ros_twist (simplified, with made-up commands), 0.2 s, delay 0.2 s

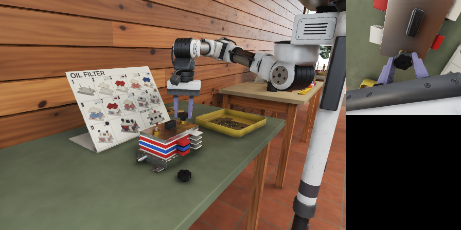R 522 224 126, 0 0 -100, 87 49 0, 37. Base. Camera 96 832 346, 59 -76 -29, -79 -62 2

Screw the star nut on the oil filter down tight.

twist: {linear: {x: 0.000, y: 0.000, z: 0.000}, angular: {x: 0.02, y: 0.01, z: -2.22}}
gripper: {position: 0.025}
cmd_vel: {linear: {x: 0.000, y: 0.000}, angular: {z: 0.00}}
